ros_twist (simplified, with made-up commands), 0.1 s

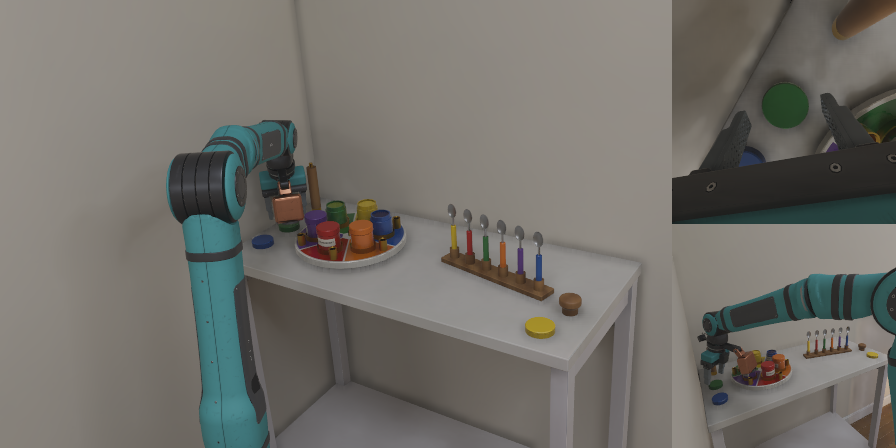R 757 -121 907, 25 2 -97, 7 -100 0, 73. Base. Camera -1040 -204 1690, 91 -2 -42, -7 -99 -11

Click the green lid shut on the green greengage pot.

twist: {linear: {x: 0.001, y: -0.003, z: -0.084}, angular: {x: 0.00, y: 0.00, z: 0.00}}
gripper: {position: 0.073}
cmd_vel: {linear: {x: 0.000, y: 0.000}, angular: {z: 0.00}}
